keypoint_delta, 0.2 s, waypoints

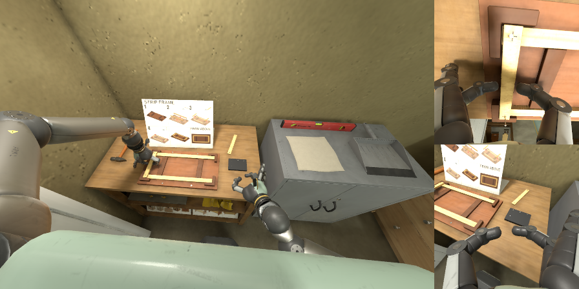R 113 593 287, -27 47 84, 93 -10 36, 16, tips 0 -18 129, 23 102 129, 0 16 131, -23 102 129. L -389 738 433, 2 100 -1, 100 -2 -9, 28, tips 0 24 129, 23 -87 141, 0 -21 130, -23 -88 141. Base. Head 5 52. Camera 767, 0 79 62, 100 0 0

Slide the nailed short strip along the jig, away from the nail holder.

R500500500496500498504500502t500500500i500500500m500500500r500501499 L500500500516500499484500501t500508501i500488491m500492500r500490492
